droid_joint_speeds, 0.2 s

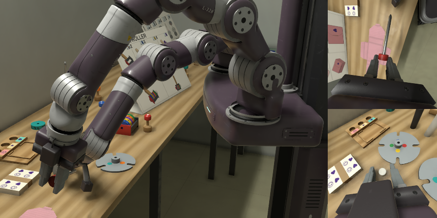R joints -44 94 -10 53 122 -66 -50, 554 44 22, 48 -61 -63, -78 -63 1, 43. L joints 26 34 20 87 29 31 18, 514 348 151, 27 -15 -95, -89 34 -31, 25. Torso joints 697. Base. Camera 305 1172 643, -3 -93 -36, -100 2 2

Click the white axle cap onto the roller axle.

[0.00, 0.04, -0.01, -0.06, 0.02, -0.03, -0.04, 0.97, 0.00, 0.00, 0.00, 0.00, 0.00, 0.00, 0.00, 1.00, 0.000, 0.000, 0.000, 0.00]
